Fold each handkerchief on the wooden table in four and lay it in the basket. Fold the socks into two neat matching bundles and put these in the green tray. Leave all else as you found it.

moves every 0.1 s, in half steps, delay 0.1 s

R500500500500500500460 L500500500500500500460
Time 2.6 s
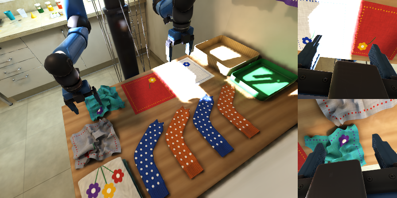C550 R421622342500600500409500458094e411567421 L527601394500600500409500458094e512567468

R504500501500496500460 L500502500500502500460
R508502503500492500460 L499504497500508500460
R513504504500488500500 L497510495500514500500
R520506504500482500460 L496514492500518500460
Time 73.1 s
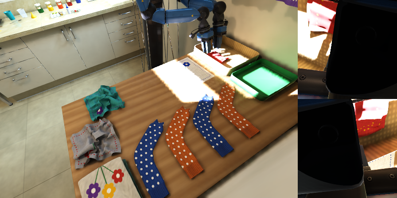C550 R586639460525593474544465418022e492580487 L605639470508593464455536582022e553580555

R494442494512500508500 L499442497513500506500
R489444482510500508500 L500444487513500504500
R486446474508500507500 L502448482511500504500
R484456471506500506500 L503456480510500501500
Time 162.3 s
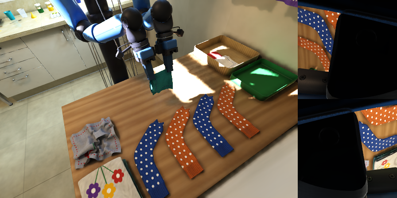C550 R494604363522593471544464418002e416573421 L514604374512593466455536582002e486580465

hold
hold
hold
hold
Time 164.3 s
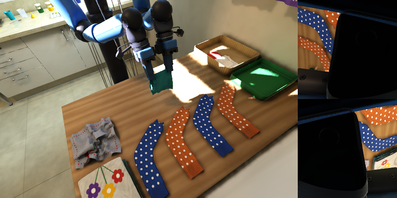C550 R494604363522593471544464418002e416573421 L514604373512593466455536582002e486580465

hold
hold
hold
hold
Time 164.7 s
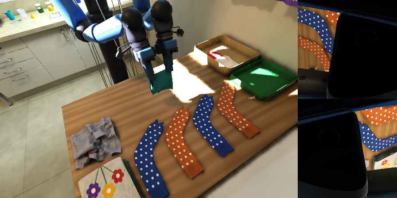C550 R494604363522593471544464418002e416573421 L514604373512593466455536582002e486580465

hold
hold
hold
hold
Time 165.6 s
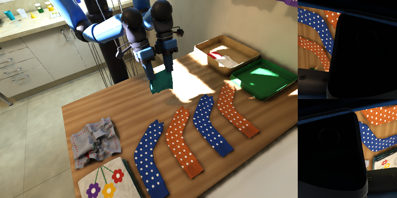C550 R494604363522593471544464418002e416573421 L514604373512593466455536582002e486580465

B500501500
B500505500
B499512500
B499519500
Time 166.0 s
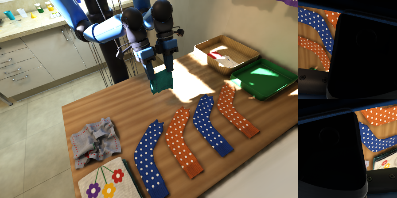C550 R495604363523593472544464418002e417573421 L515604374512593466455536582002e487580465

B498526500
B498533500
B498538500
B498543500
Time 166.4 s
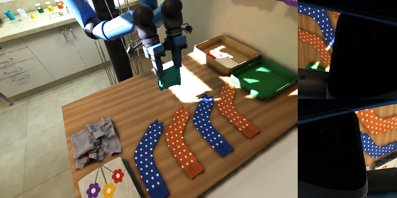C550 R506604369523593472544464418002e427573426 L526604380512593466455536582002e496580470

B497547500
B496551500
B496553500
B497556500
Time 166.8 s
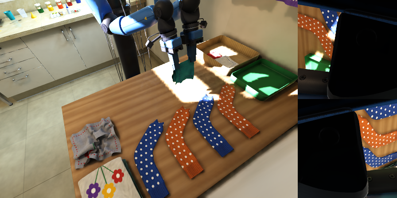C550 R525604379523593472544464418002e445573436 L545604390512593466455536582002e514580480

B497557500
B496557500
B496555500
B497553500
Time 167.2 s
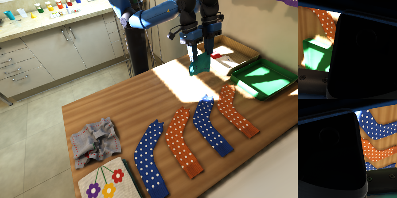C550 R548604392522593471544464418002e467573448 L568604403512593466455536582002e536580492

B497550500
B497547501
B497543501
B498538500
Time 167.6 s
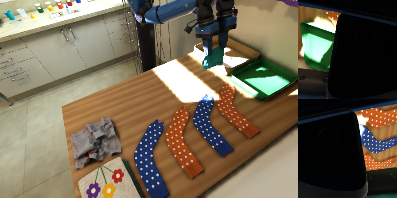C550 R567604402522593471545464418002e487573459 L587604413512593466455536582002e556580503

B498532500
B499525500
B499519500
B499512500
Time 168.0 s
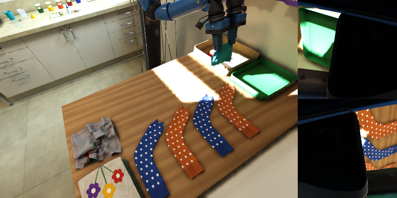C550 R579604409522593471545464418002e500573466 L599604420512593465455536582002e569580510

hold
hold
hold
hold
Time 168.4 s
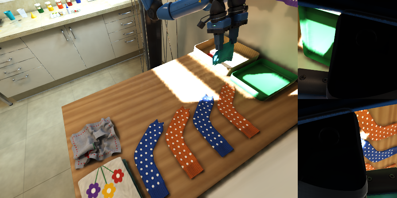C550 R580604409522593471544464418002e502573467 L600604420512593466455536582002e572580512

hold
hold
hold
hold
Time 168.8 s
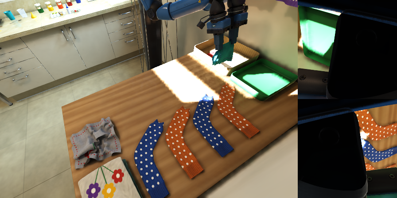C550 R580604409522593471544464418002e502573467 L600604420512593466455536582002e572580511

hold
hold
hold
hold
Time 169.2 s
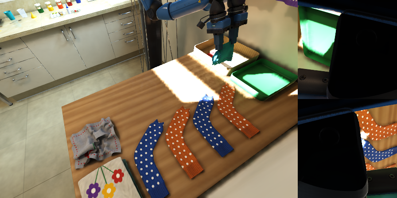C550 R580604409523593472544464418002e502573467 L600604420512593466455536582002e572580512

hold
hold
hold
hold
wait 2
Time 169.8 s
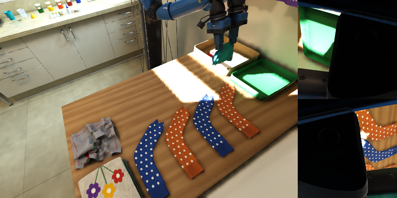C550 R580604409522593471544464418002e502573467 L600604420512593466455536582002e572580512

hold
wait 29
R510500501 L510500501
R525500502 L525500502500502500500
R540500501498500499500 L540498501498502499500
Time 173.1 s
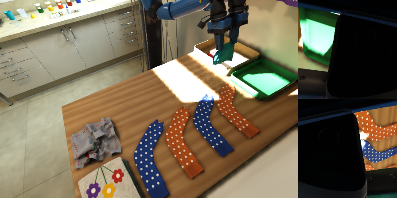C550 R581604410523593471544464418002e503573467 L602604420512593466455536582002e572580511

R551500500 L551500500
R555500500498502499500 L557502500498500499500
R556500498496502499500 L558502498
R556500496 L557500494497500497500
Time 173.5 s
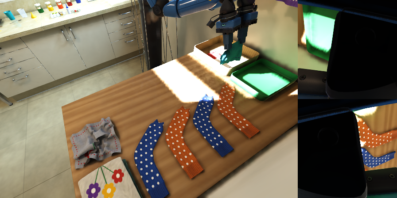C550 R593605409522593470544463418002e510568465 L613605420512593464456537582002e575579510

R555500493499500497500 L555500493
R553500488499500497500 L554502491
R553504488497500497500 L553504486498500499500
R553512486 L553514486496500499500
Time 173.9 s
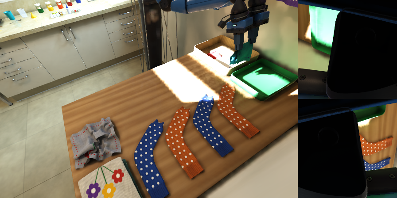C550 R605605407523592469543461419002e519561463 L625605418513592463457539581002e580577507

R550520483496500499500 L552522484
R539528484 L539528484497500497500
R524534485497500497500 L523532487497500497500
R510532489 L510530491
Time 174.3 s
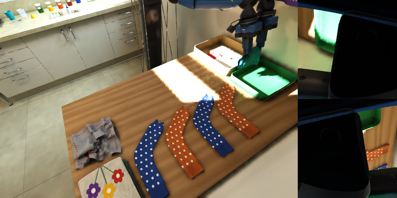C550 R615611404524591467543459419002e529552459 L635611415514591461457541581002e585575503

R503526492 L502524494496500499500
R501514496498500499500 L501514498
L500504500
hold
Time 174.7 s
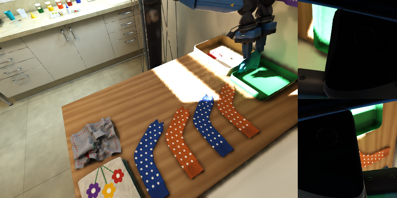C550 R616615403525590466543458420002e531549458 L636615414514590460457542580002e585575504

hold
hold
hold
R498498499
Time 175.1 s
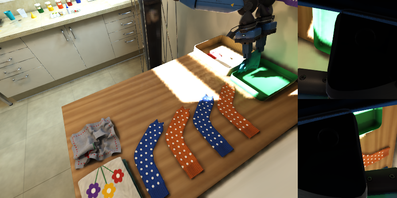C550 R616615403525590465543458420002e531549458 L636615414514590459457542580002e585575504

L498498499
hold
hold
hold
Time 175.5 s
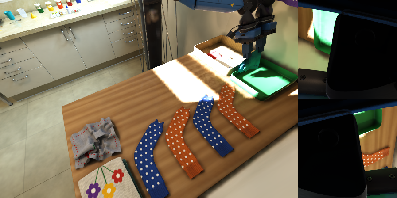C550 R616615403525590465543458420002e531549458 L636615413514590460457542580002e585575504

R495500509 L496500507
R490502518498500499500 L490502516
R485506527496500499500 L487506527499500497500
R483508532497500497500 L484508535497500497500
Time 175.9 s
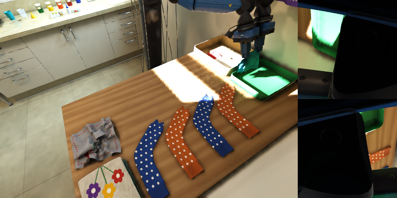C550 R615616405525590465543457420002e529552460 L635616416514590459457543580002e584576505

R481512538497500497500 L481512538494500498500
R481514538494500498500 L479514537494500498500
R481518538494500498500 L481518538497500497500
R481522538496500499500 L481522538495500496500
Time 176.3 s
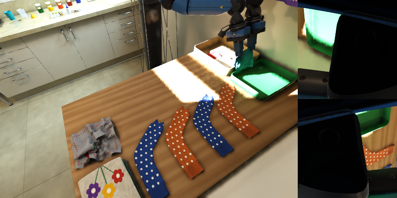C550 R610618413527588462542454422002e522561466 L630618424516588456458546578002e579580514

R480524535495500496500 L482524536494500498500
R482526536495500496500 L482526536494500498500
R482526534494500498500 L482526536495500496500
R482526534494500498500 L482526536495500496500
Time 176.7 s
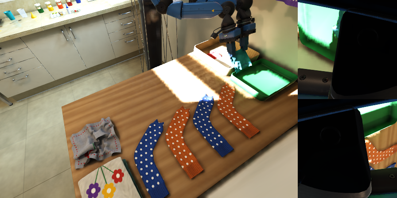C550 R606624421529586459541450424002e515567472 L626624432518586453459550576002e572582524

R482528534495500496500 L482528534495500496500
R482528534495500496500 L483528532
R483528530494500498500 L483526530496500499500
R485526527496500499500 L485524527494500498500
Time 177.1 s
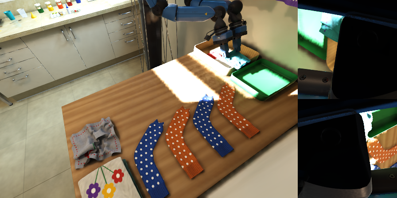C550 R602630429531584455540446426002e509572477 L623630439520584450460553574002e566583533

R489520521 L489520521
R491512514499500497500 L492514516498500499500
R496506507 L496508507
hold
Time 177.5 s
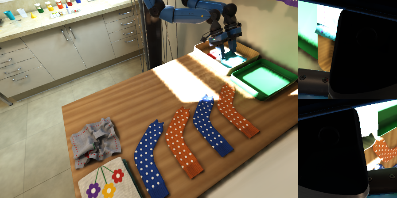C550 R600634433532583454539444427002e505574480 L620634443521583448460556573002e562583539

L500500500
hold
hold
hold
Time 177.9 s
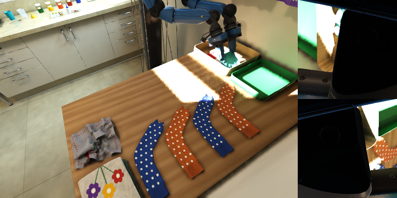C550 R600634433532583454539444427002e505574480 L620634443520583448460556573002e562583539

hold
hold
hold
hold
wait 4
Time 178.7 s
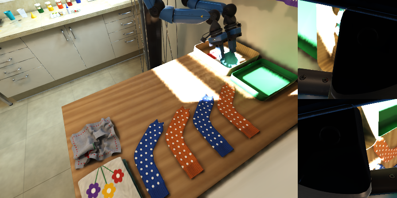C550 R600634433532583454539444427002e505574480 L620634443521583448460556573002e562583539

hold
hold
hold
hold
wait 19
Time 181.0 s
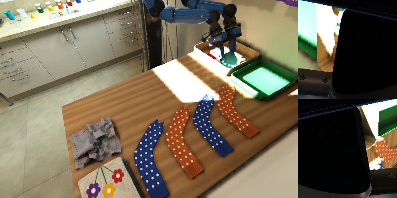C550 R600634433532583454539444427002e505574480 L620634443521583448460556573002e562583539

hold
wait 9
R499504504 L498504506499500497500
R495510509498500499500 L495510509
R494514513 L494514513498500499500
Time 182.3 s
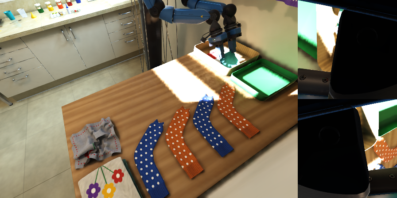C550 R600635433532583454539444427002e505574480 L620635444521583448461556573002e562583540

R493514515496500499500 L493514515498500499500
R493516515 L493516515496500499500
R492518512498500499500 L494518513
R494516511498500499500 L495516509497500497500
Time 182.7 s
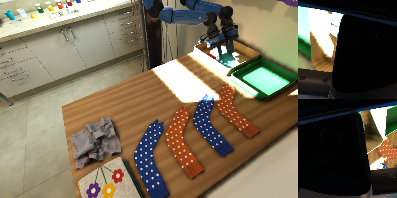C550 R598638436532582452539442428002e503575482 L619638447521582447461557572002e559583543

R495514509498500499500 L496514507
R497508503
hold
hold
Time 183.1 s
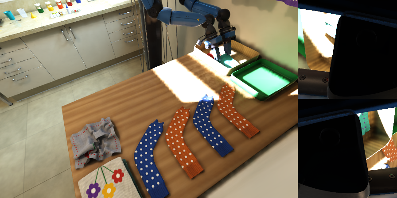C550 R597641438533581451539442429002e502576482 L618641448523581445462559571002e558582545

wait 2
R500496500498500499520 L500498500500500500520
L499496502
R499496502
R499496502 L500496500
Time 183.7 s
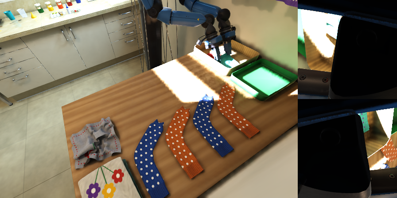C550 R597641437533581451538441429011e502576482 L618640448522581446462559571004e558582545

R499496502 L500496500
L500496500
R500496500 L499496502
hold
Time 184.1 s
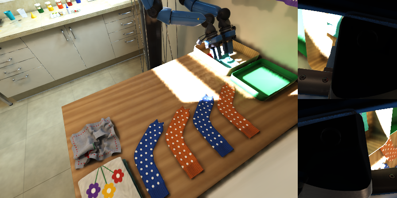C550 R597640438533581451538441429022e501576483 L618640448523581445462559571022e558582545

L498498499
hold
L500498500
hold
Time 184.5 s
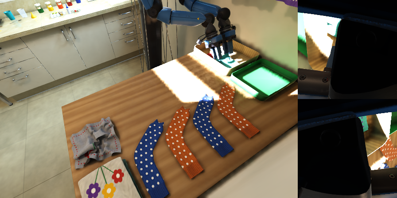C550 R597639438533581451538441429022e501576483 L618639448523581445462559571022e558582545

hold
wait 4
R494496513502500501500 L494498513
R488490523504500501500 L488492523501500503500
R483478530508500503500 L485480531509500505500
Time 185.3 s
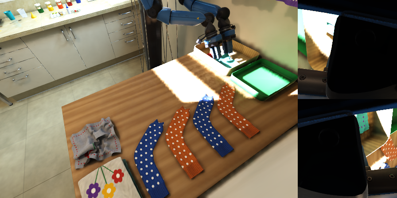C550 R597639439533581452539442428022e501576483 L617639450522581446462559571022e557582546

R483468530513500506532 L485466531515500507532
R489458521518500510500 L489458521518500510500
R490454509521500511500 L492454510520500511500
R488452498521500511500 L496452501520500511500
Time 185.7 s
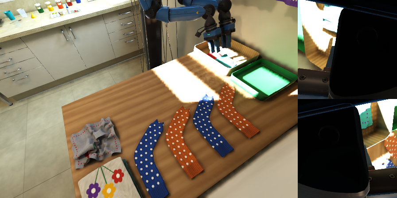C550 R593631445528587461541452423038e498577484 L614631456517588455458548577031e556582547

R484454490518500510500 L493454496520500511500
R475454485516502510500 L489454494518500508500
R467456485516502510500 L489456496516500508500
R471466486512500508500 L489464496513500506500
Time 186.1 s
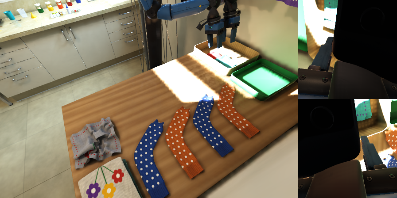C550 R589621443521594473544466417054e500576481 L612621455511594467455534583054e561583540

R479476489508500507500 L492476497511500504500
R487488494 L496488499
hold
hold
